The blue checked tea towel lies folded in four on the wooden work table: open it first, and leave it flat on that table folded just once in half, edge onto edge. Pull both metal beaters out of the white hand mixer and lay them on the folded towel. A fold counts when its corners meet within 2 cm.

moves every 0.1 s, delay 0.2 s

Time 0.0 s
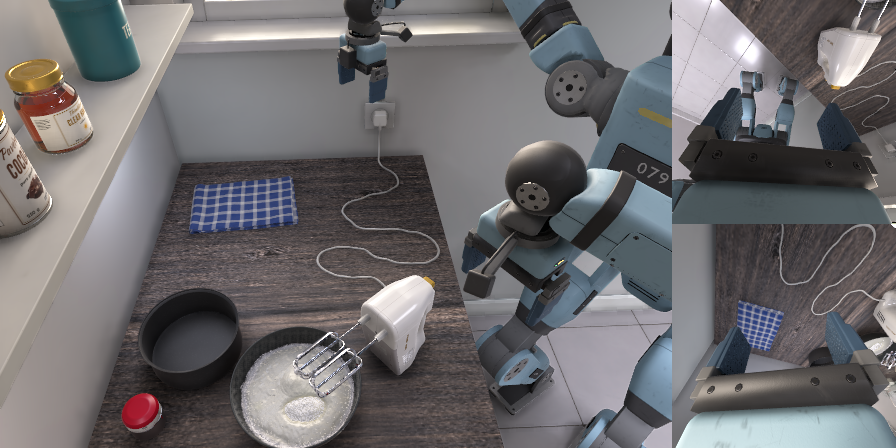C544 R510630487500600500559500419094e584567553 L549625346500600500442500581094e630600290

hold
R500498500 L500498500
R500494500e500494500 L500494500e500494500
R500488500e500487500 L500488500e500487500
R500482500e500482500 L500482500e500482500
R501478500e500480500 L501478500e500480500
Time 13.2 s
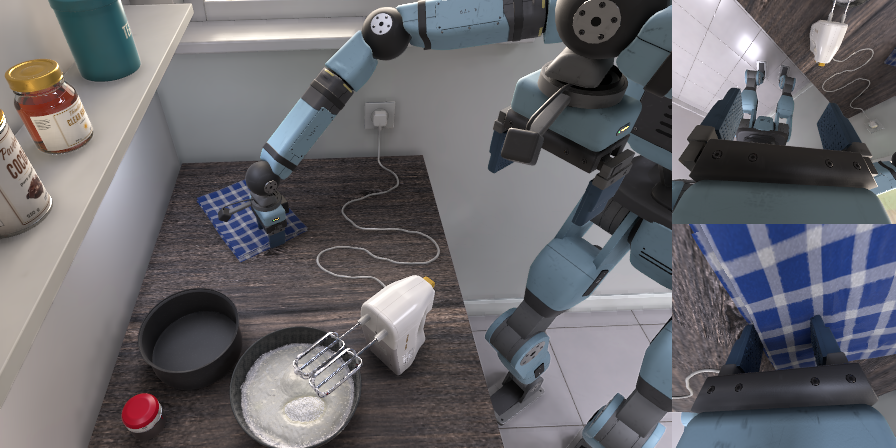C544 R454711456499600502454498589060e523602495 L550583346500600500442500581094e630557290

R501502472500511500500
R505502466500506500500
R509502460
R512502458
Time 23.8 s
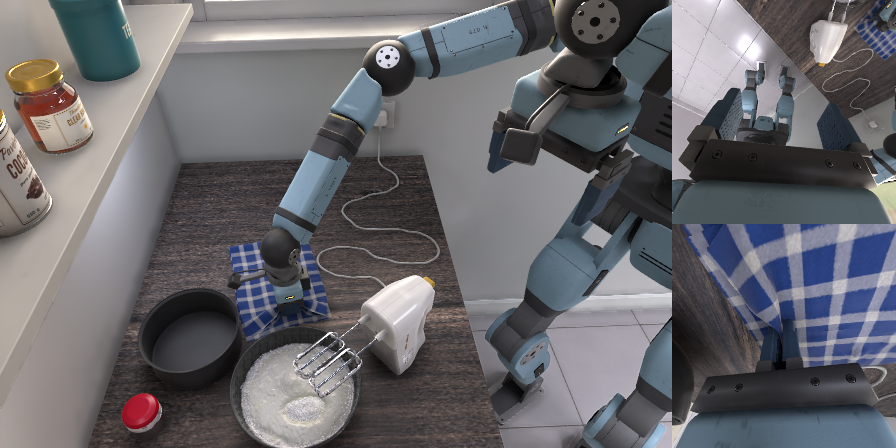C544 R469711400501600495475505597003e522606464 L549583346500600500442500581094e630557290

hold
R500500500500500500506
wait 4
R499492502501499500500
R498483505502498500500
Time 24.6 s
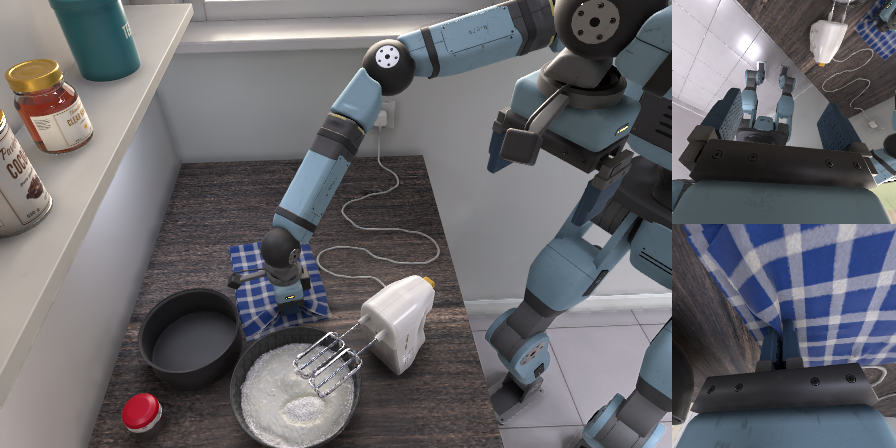C544 R469710400501600495475505597004e522606465 L549583346500600500442500581094e630557290

R497476506502498500500
R498474506502498501500
R498476506503498501500
R498480506
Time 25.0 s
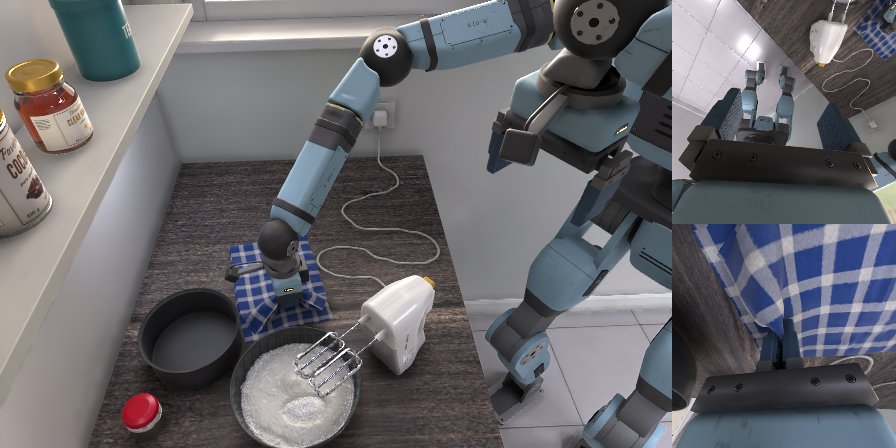C544 R468704402501600497472503596004e520601467 L549583346500600500442500581094e630557290

R499489503501499500500
hold
R500500500
hold
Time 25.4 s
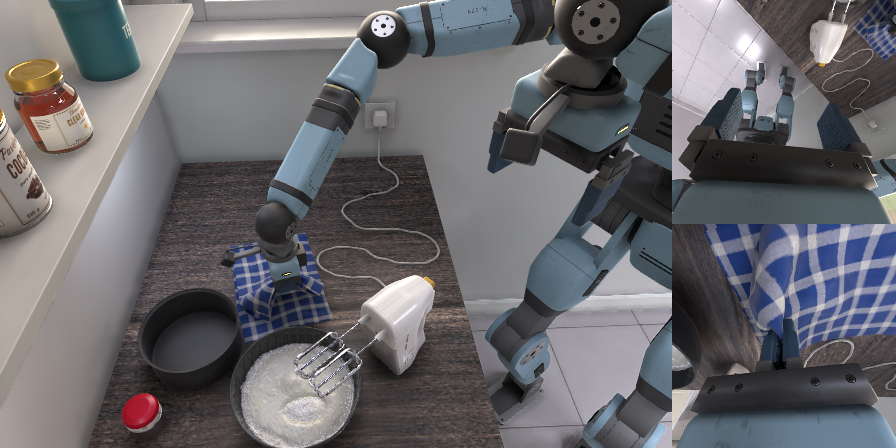C544 R468696404500600499471501596004e519595471 L549583346500600500442500581094e630557290

hold
hold
hold
R497492508
R493483518500500501500
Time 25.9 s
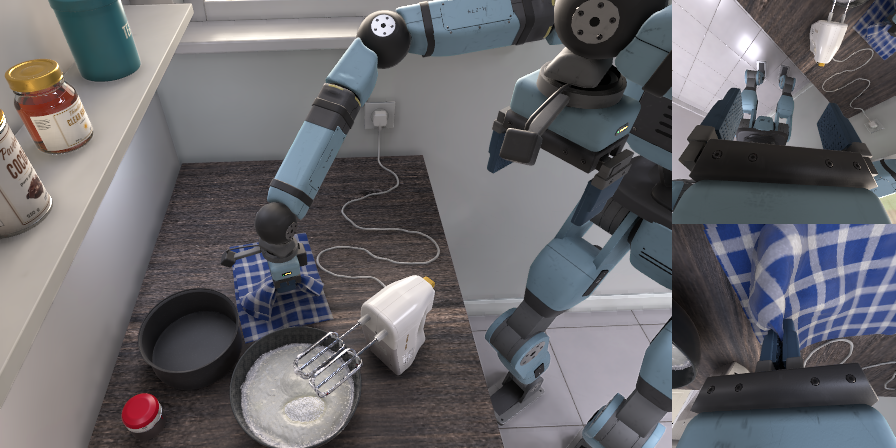C544 R468696404500600500470500595004e519595471 L549583346500600500442500581094e630557290

R490475528500500502500
R489471534500500502500e499477531
R487472539500500502500
R486475541501500502500
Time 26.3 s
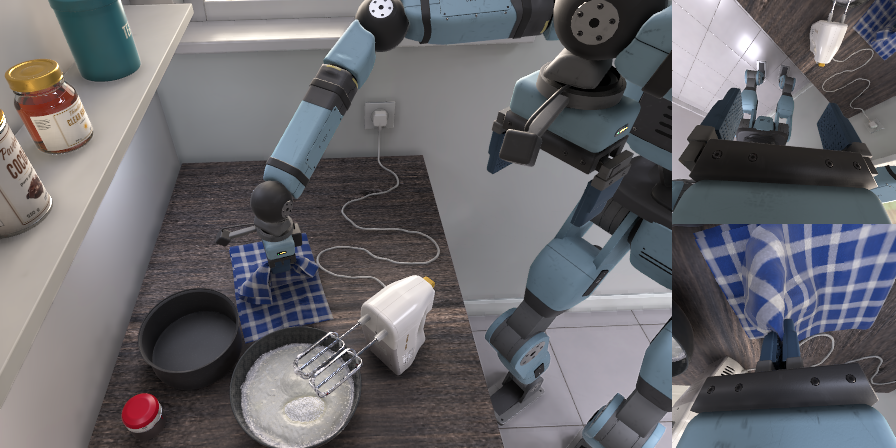C544 R465689412498600500470500595004e519590479 L549583346500600500442500581094e630557290

R485478544501500502500
R485481545500500502500
R485483545500500502500
R485485545500500503500e509499535
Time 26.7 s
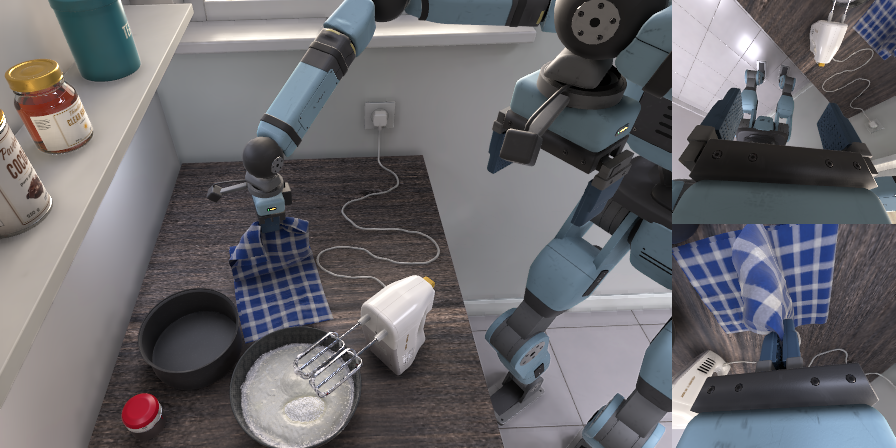C544 R459676432494600500470498595004e520582494 L549583346500600500442500581094e630557290

R484489547500500503500e509503533
R484496548500500502500
R483504547500500503500
R484511546501500503500
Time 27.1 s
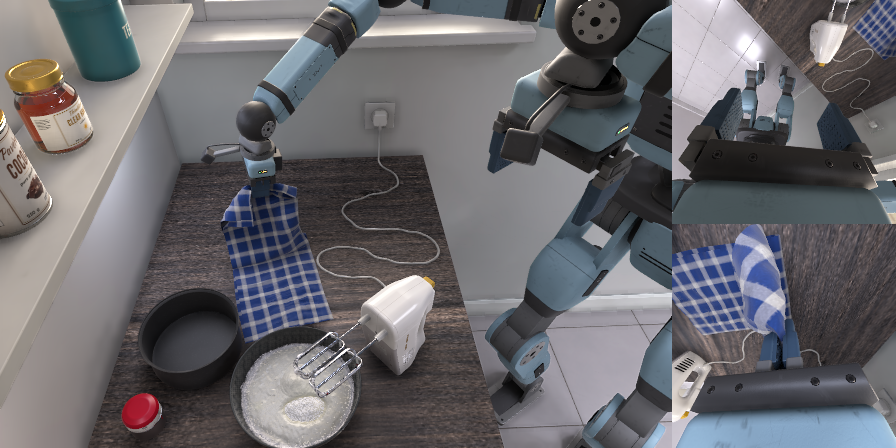C544 R452671453491600500470497595004e525581510 L549583346500600500442500581094e630557290

R485516546501500502500
R484518545500500503500
R485521544
R486523543500500502500
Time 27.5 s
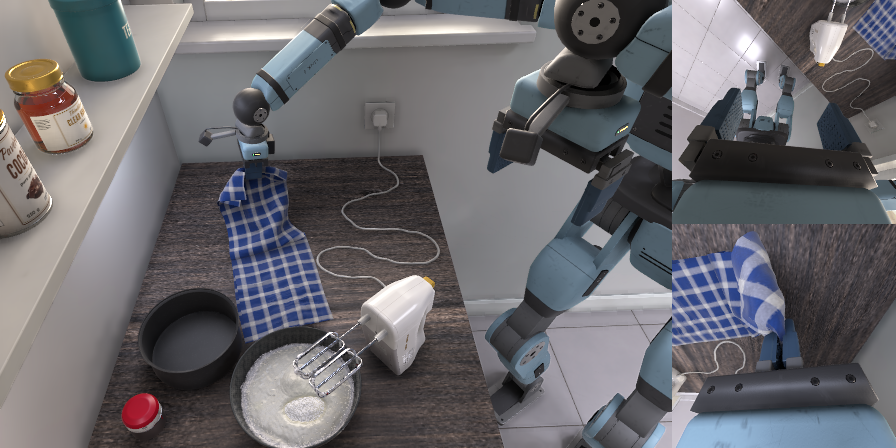C544 R445676474487599500470496595004e528584518 L549583346500600500442500581094e630557290

R487526541500500502500e502514500
R488529539e498517493
R489533536
R490535534
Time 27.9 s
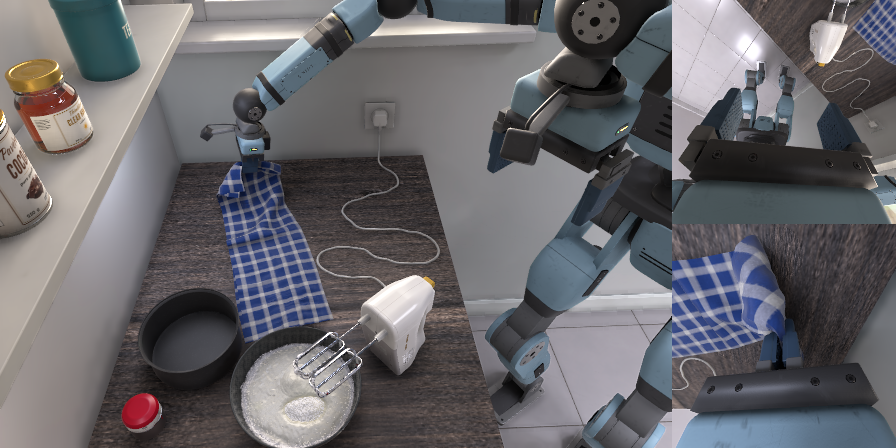C544 R440685491484599500470495595004e529590520 L549583346500600500442500581094e630557290

R491535530
R493533525
R496527515
R498520505
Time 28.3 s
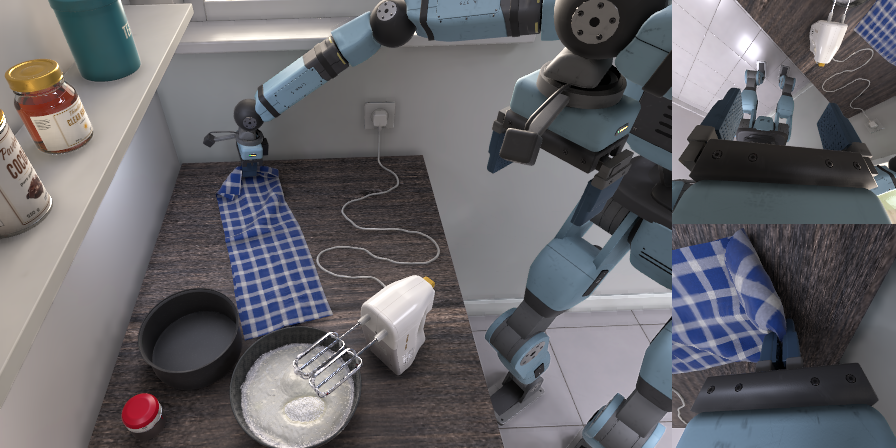C544 R435702508484599500470496595004e529603513 L549583346500600500442500581094e630557290

R500511500
hold
R500501500
hold
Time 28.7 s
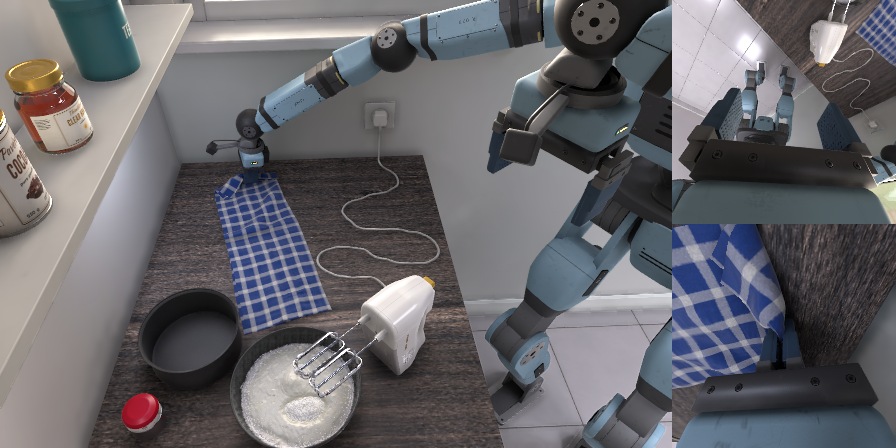C544 R435709510484599500470495595004e529614505 L549583346500600500442500581094e630557290

hold
hold
R501500505
R501500510500500501500
R501500508
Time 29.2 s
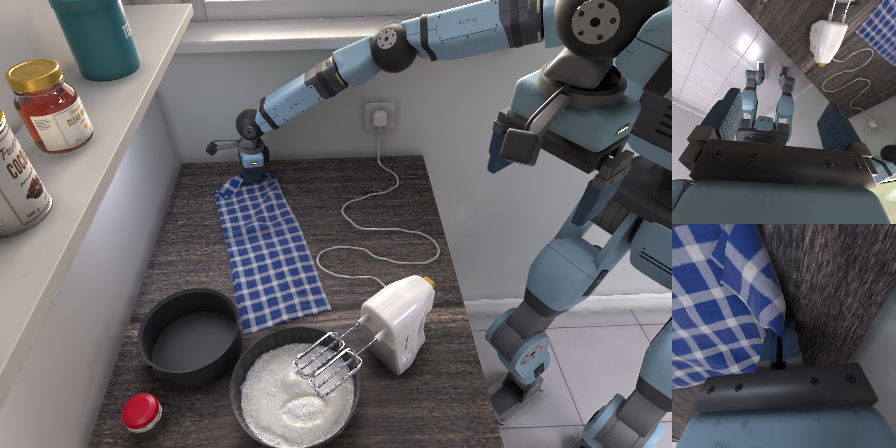C544 R435710510484599500470495595004e529615505 L549583346500600500442500581094e630557290

hold
hold
hold
hold
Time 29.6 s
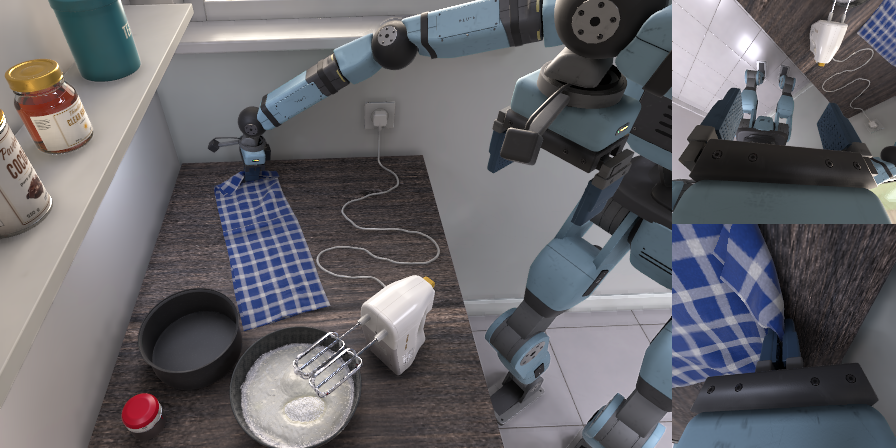C544 R435709513483599500470495595004e529614507 L549583346500600500442500581094e630557290

R498499508504500501537
R495497515508500502500
R494496518510500503500
R493496519511500504500
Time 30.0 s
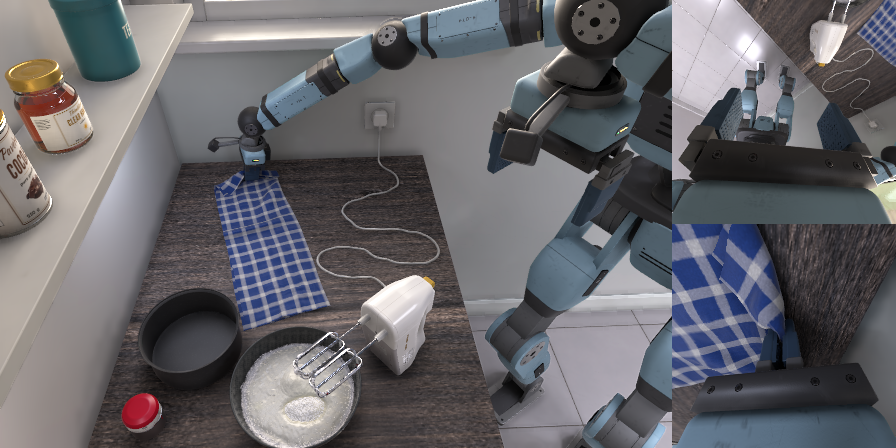C544 R435709514483598503471492595004e529614507 L549583346500600500442500581094e630557290

R493495520512500504500
R493494519512500504500
R494490517510500503500
R497485510506500501500
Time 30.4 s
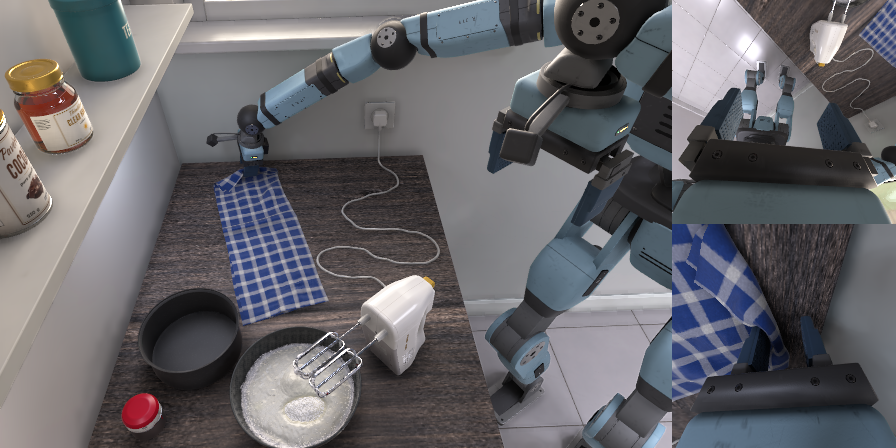C544 R432707523478596519471475593041e529613506 L549583346500600500442500581094e630557290

R502477495501500498500
R507472480496501495500
R509474474494502493500
R508481476495502493500
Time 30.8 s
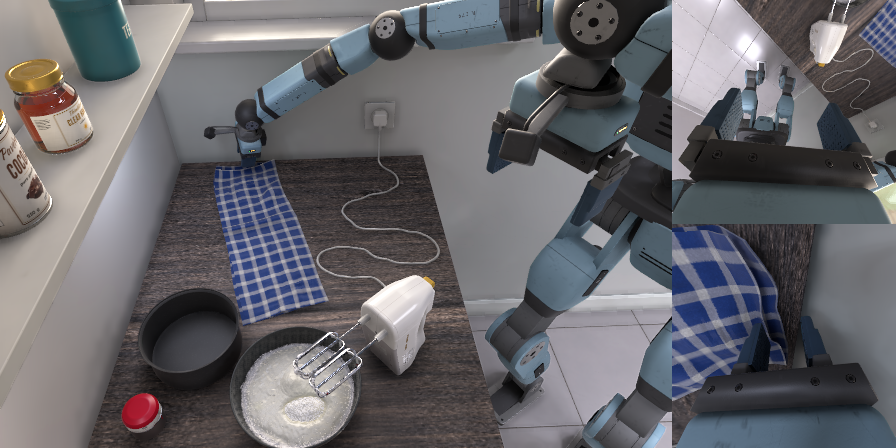C544 R431701526477593527472467590041e528606509 L549583346500600500442500581094e630557290

R504490486497501496500
hold
hold
hold
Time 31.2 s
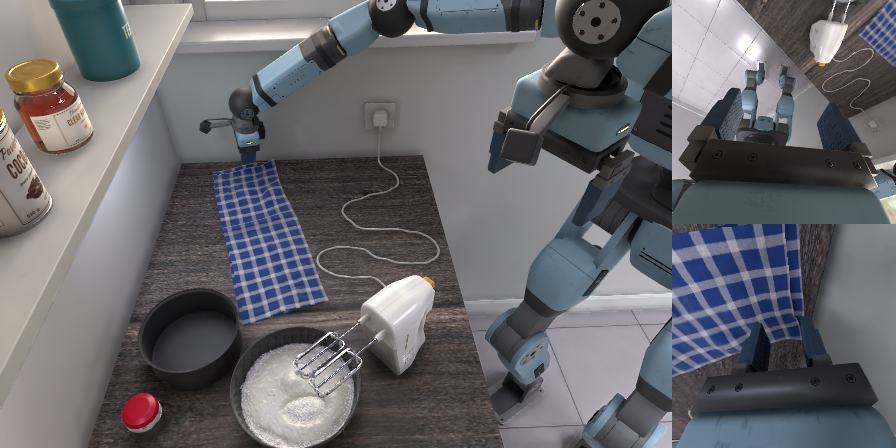C544 R434692517485597521471475593041e528598513 L549583346500600500442500581094e630557290

R507496483499499499500 L499507502
R513492465499497498500 L498516504499500501500
R516489457499497499500 L497522506499499502500
R518488454498497499500 L497525507499499502500
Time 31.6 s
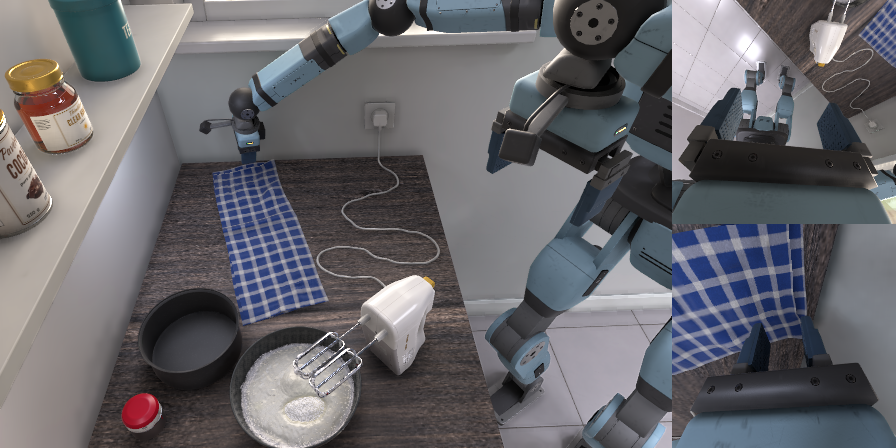C544 R434692516485597521471476593041e528596514 L549583346500600500442500581094e630558290

R518487452498496498500 L496527508498499502500
R518488452498496498500 L495528509
R518489452498497498500 L495530509499500502500
R517488452498497498500 L496530509499499502500
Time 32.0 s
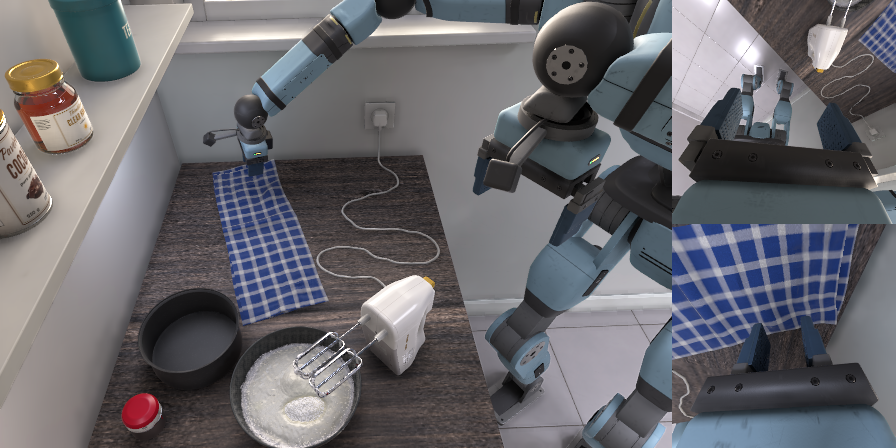C544 R442686494486598517465479591041e528589517 L548595349497600497440500580094e628563290

R518488451498496498500 L496529508498499502500
R518488451499496498500 L496530509498500502500
R518488452499497497500 L496529509499499502500
R518488453498497498500 L496529509499499502500
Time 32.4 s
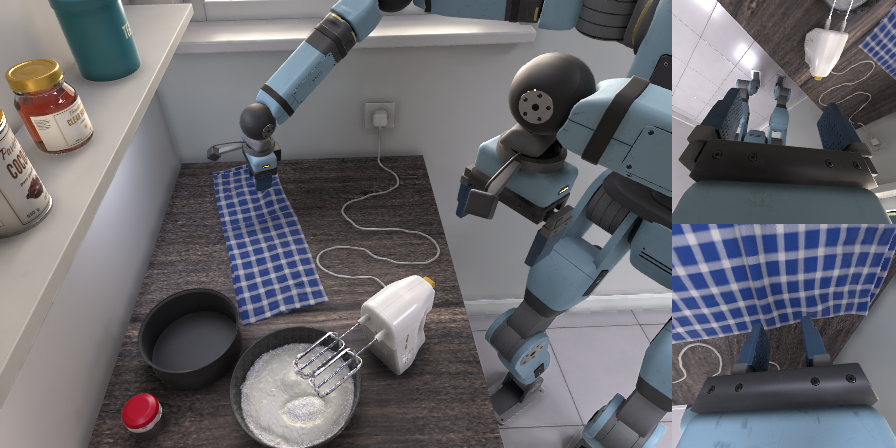C544 R450681472488598514460482590041e527585515 L546608353495600495440501580094e625569292

R518489452498496498500 L496529509499499502500
R518488452498496498500e493492480 L496529509498499502500
R518488452498497498500 L495529508498499502500
R518488452498497498500 L496529508499500502500
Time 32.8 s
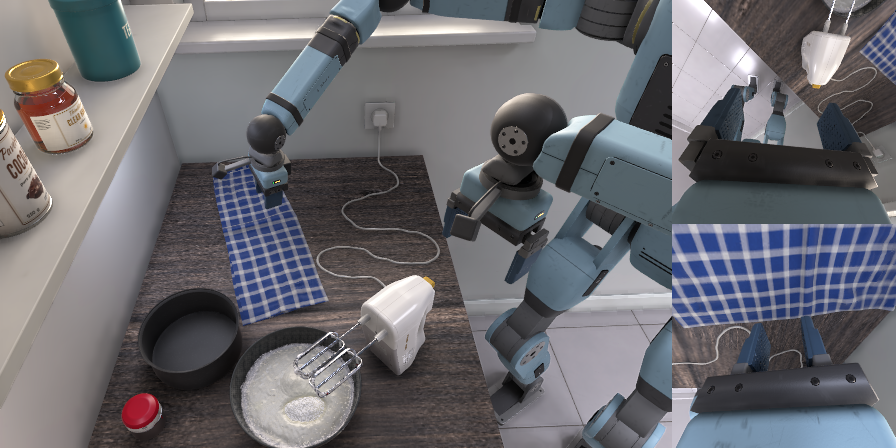C544 R458675450490599511454485588041e524583508 L544621357492599493439500579094e623575294

R518488452499497498500 L496530509499500502500
R518488452499496498500 L495529509498499502500
R518488452498496498500 L496529509498499502500
R518488453498497498500e496493472 L496528509499499502500
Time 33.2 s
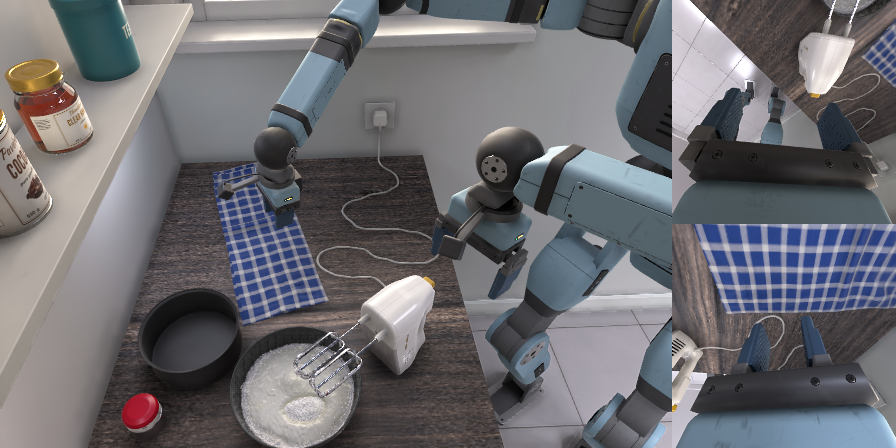C544 R466670429492599509450489586041e521580498 L542634361489599491438500578094e620581297

R518488452498497498500 L494528510499499502500
R518488452498496498500 L493527512498500502500
R519489453498496498500 L489524515498500503500
R520490453498497499500 L486520518499499503500
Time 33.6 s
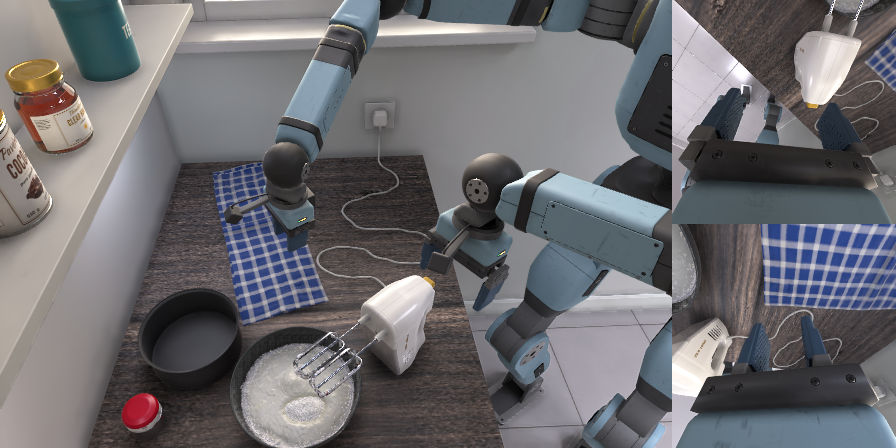C544 R473665410495600506445492583041e519578485 L540646365487598489437500578094e618587302

R523493454499497499500 L484514520499499502500
R527495456499496498500 L482510521498499502500
R530498458498496498500e502500470 L482508520
R531501461498497498500e503499470 L484506518499500502500
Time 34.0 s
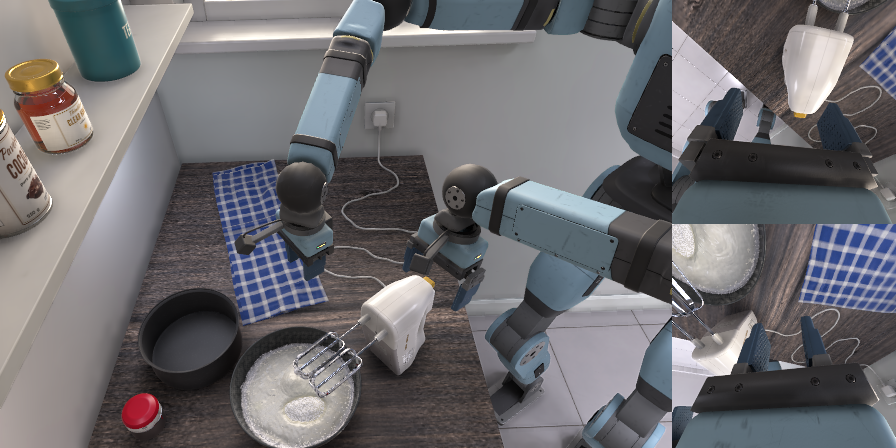C544 R483660386497600503440496580041e518578471 L534656373483598486436500577094e613592311

R527501469499497499500 L488504514499500502500
R521501477499498499500 L491503510
R511501487499499499500 L495502505
hold
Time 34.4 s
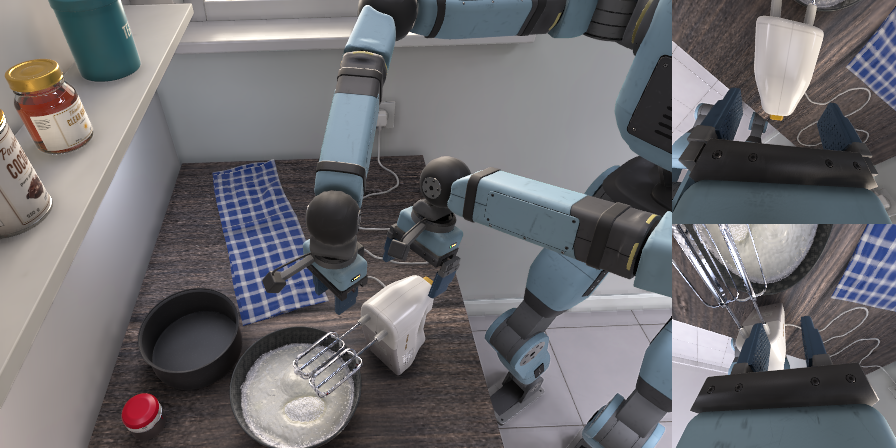C544 R494660370499600501436499577041e519578459 L528659381481597484436500576094e608594322

R500500500
hold
hold
hold
R502507496500500500486 L500507496500499500500
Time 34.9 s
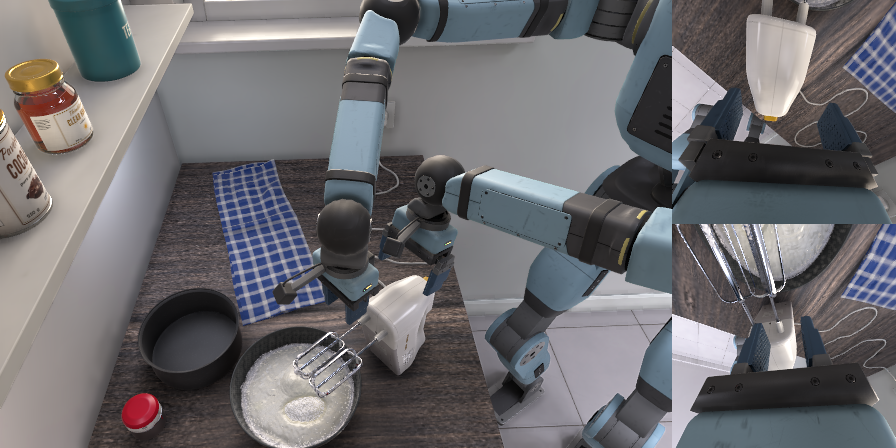C544 R498660365500600500435500576041e520579456 L526660382480597484435500576094e608595324

R503514493500499500500 L500515491
R503519493 L499521489
R502521495 L497522491
R501521498 L497521494
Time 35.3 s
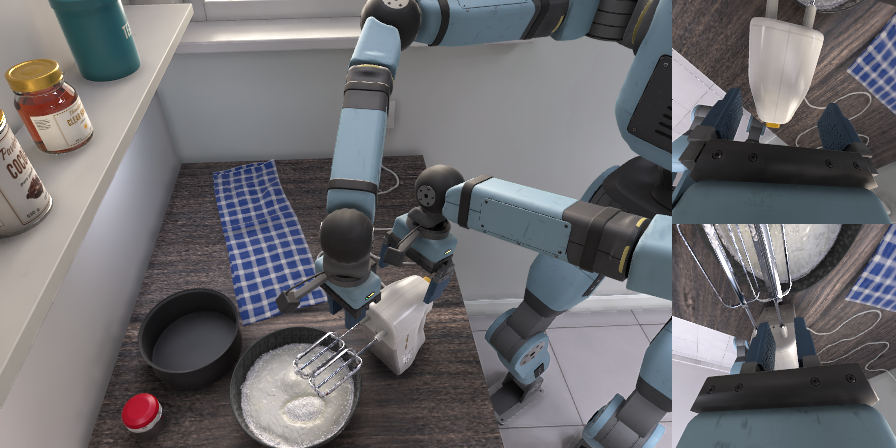C544 R499664363500600500434500575027e520580454 L526664380481597483435500576094e608596323

R500518500 L496518496
R500517500 L496517497
R500515500 L497516498
R500510500 L498510498
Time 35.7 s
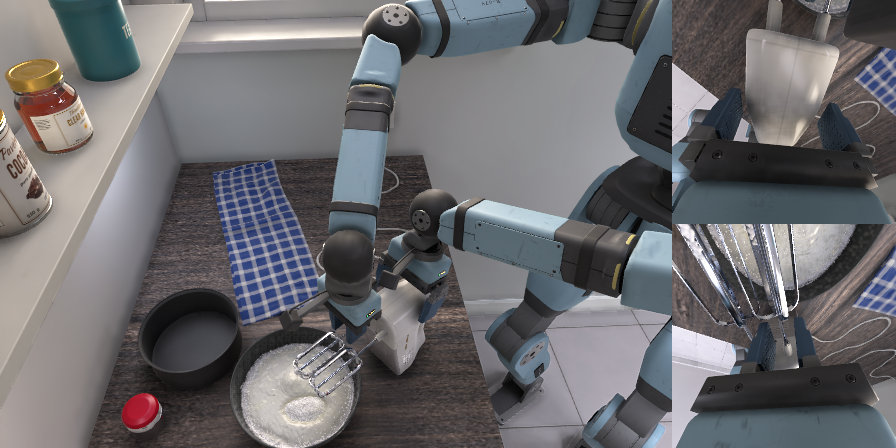C544 R499673363500600500434500575027e521586451 L524673377481597483435500576094e609601324

R500503500
hold
hold
R500500500500500500474 L500500500500499500460
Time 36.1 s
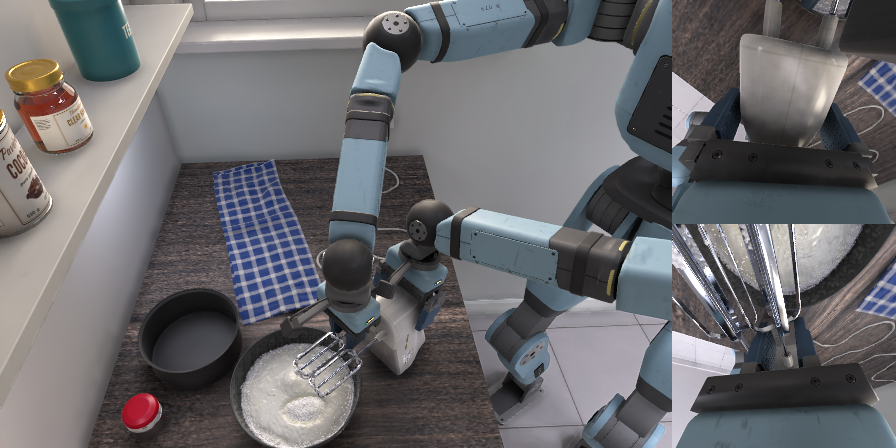C544 R499676362500600500434500575027e521588450 L524677377481597483435500576094e609604326

R500500500 L500500500500499500460
L500500501500500500460
L500500501500500500490
L500500501500500500490
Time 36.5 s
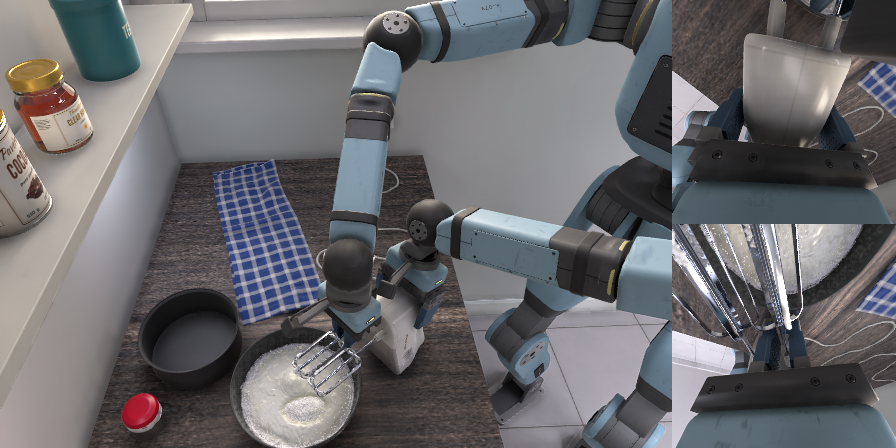C544 R499676363500600500434500575005e521588451 L524677377481597483434500575086e609604326

L500500501500501500490
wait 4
R497500497
R493500494
R490499491 L501500501
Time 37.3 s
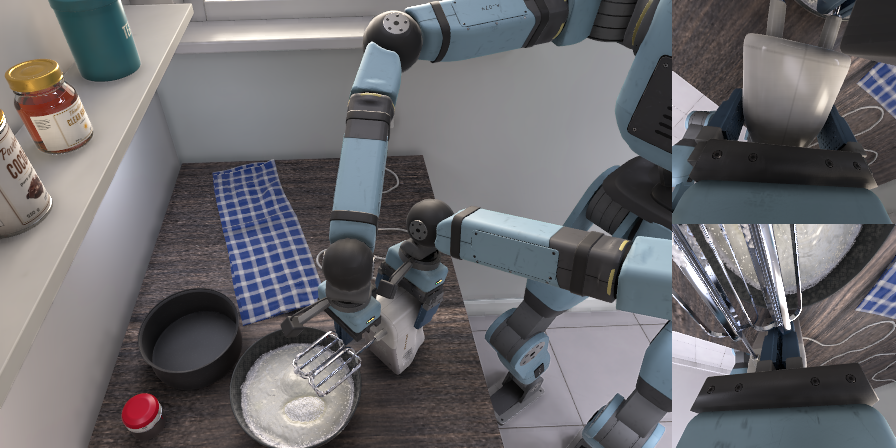C544 R499676363500600500434500576003e521588451 L524677377481597483434500575086e609604326

R488498489 L503500503500501500500
R485498488
R483498487
R483499487
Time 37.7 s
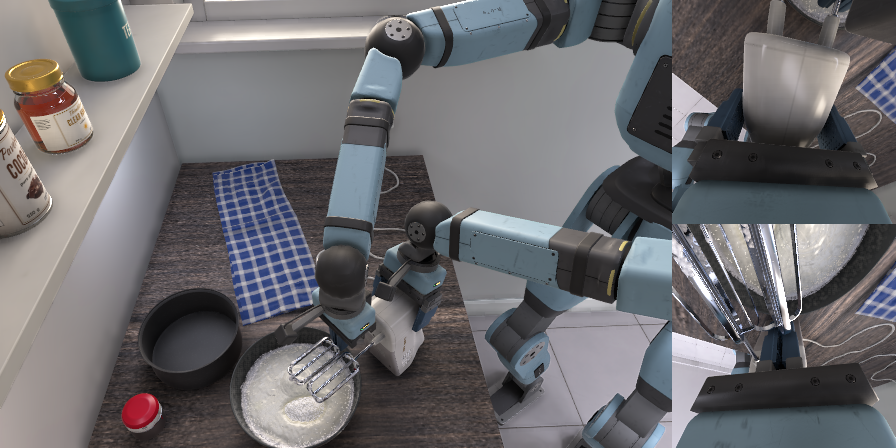C544 R497677360501600501434500575003e522590447 L523677375480596482433500575086e609604326

R487500489
R492500493
hold
hold
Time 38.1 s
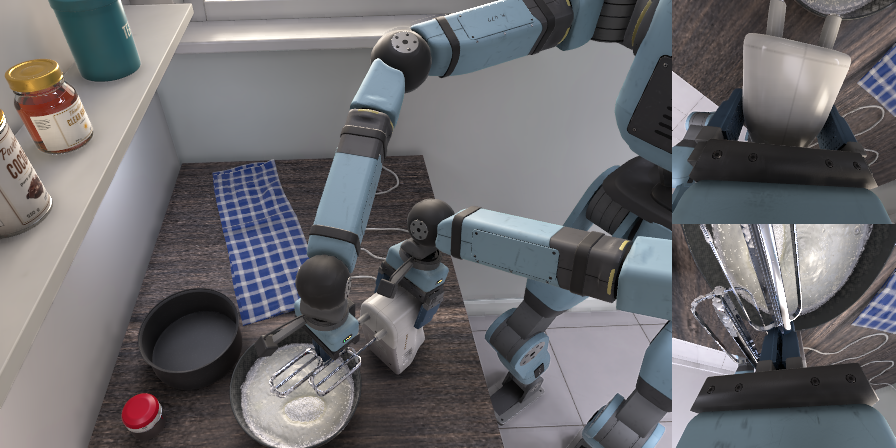C544 R490676354500600500434500575003e524592441 L524677377480597483435500576086e609604326

hold
R492499508500496500500
R483498519500491500500
R475498529499486500500
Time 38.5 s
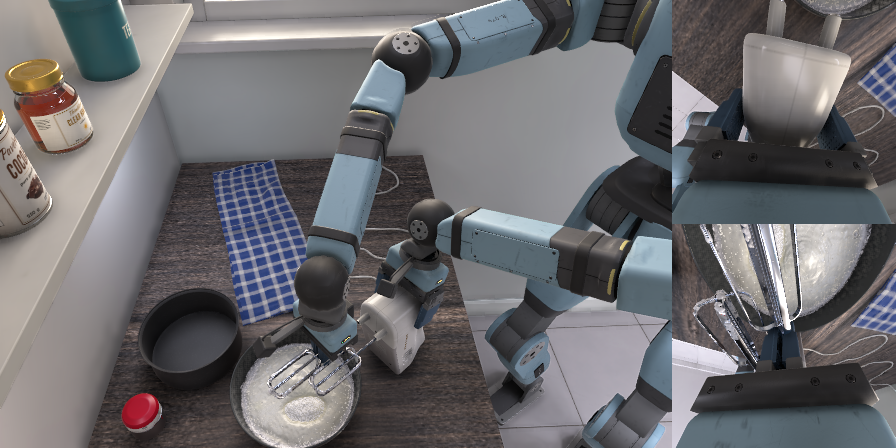C544 R490676355500600500434500575003e524592440 L524677377480597483435500576086e609604326

R471499535500483500500
R471501539500483500500e493498525
R473504540500483500500
R476507542500482500500
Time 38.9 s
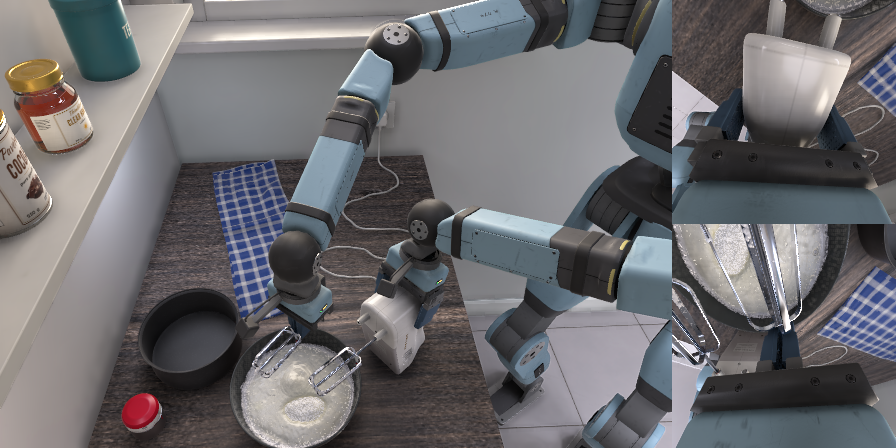C544 R478676368500600500419500558003e522592449 L524677377480597483435500576086e609604326

R478510544500482500500
R479511545500482500500
R480511545500482500500
R480511544500482500500
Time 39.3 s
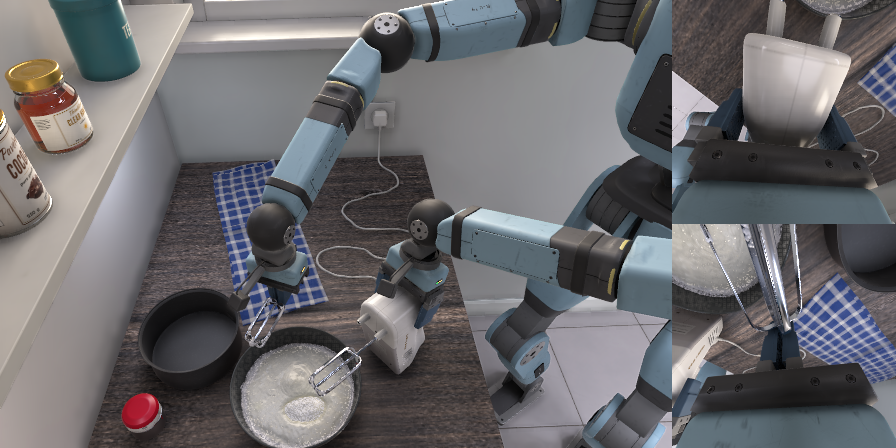C544 R468679388500600500406500534003e520593462 L524677377480597483435500576086e609604326

R480511544500482500500
R480511544500482500500
R480512544500481500500
R480512544500481500500
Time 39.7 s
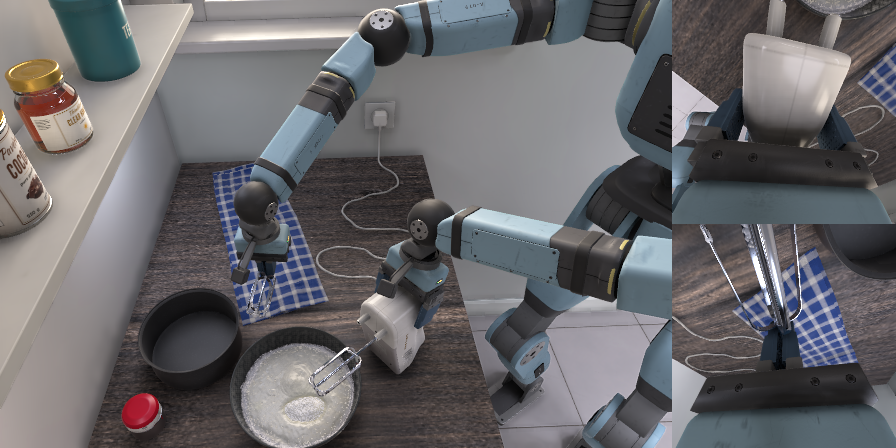C544 R459684408500600500400500506003e519596474 L524677377480597483435500576086e609604326

R480512544500483500500
R482518541500485500500e502509510
R484524538500488500500
R488531530500493501500
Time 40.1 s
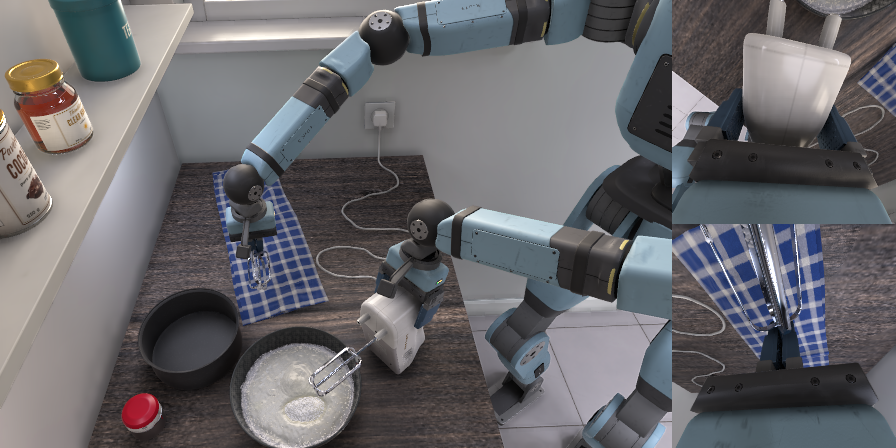C544 R451690427500600500402500479003e520599483 L524677377480597483435500576086e609604326

R492535523
R496531513
R498522505500500500500
R500511500
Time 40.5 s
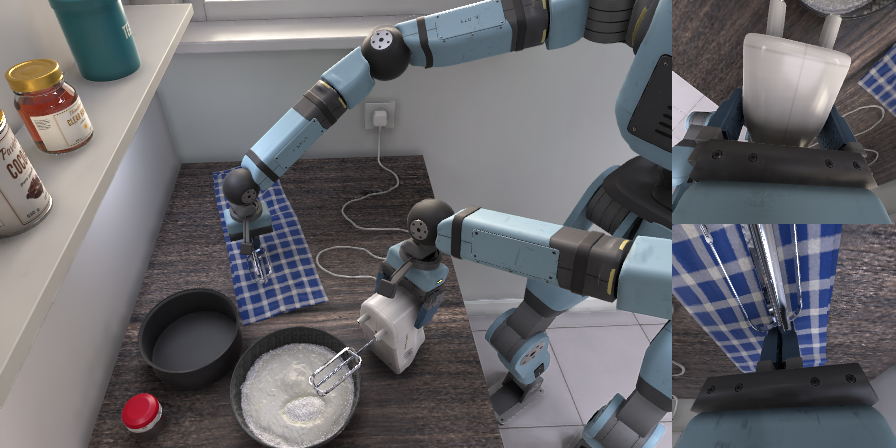C544 R446704440500600500404500470003e522608483 L524677377480597483435500576086e609604326

hold
R500500500
hold
R500500500500500500523
hold
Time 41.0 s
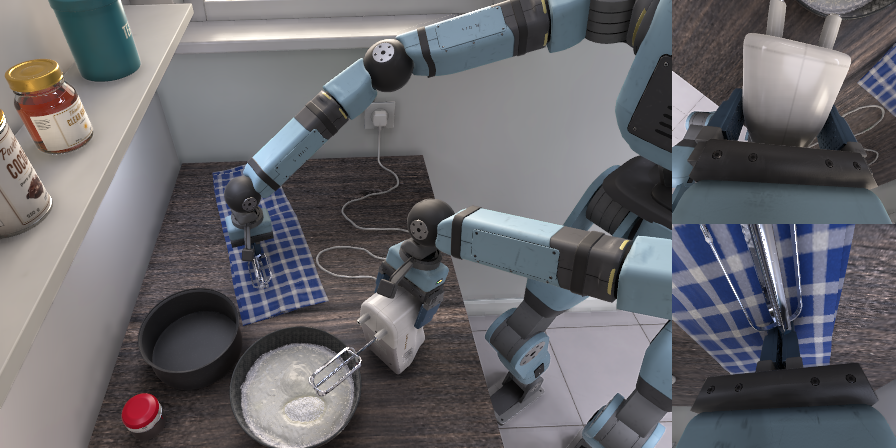C544 R446709440500600500404500470003e523613480 L524677377480597483435500576086e609604326

hold
hold
R500498500
R500488500
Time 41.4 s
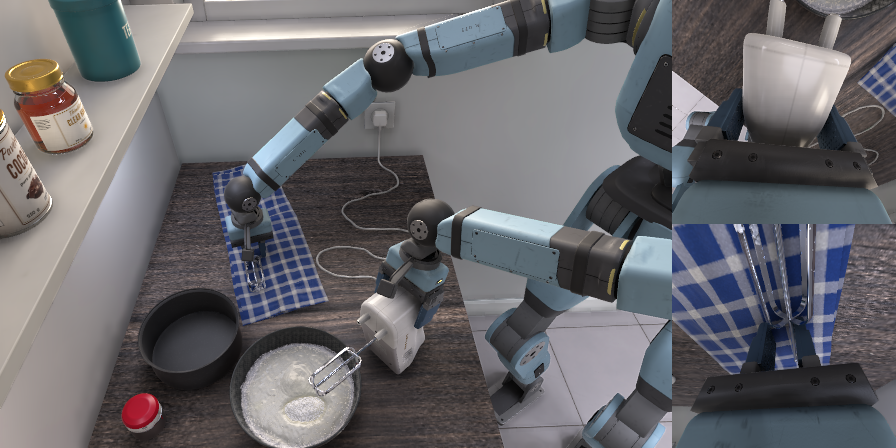C544 R446709440500600500404500470026e523613480 L524677377480597483435500576086e609604326

R501476500
R503464497
R506458490500502500500
R513462479500508500500
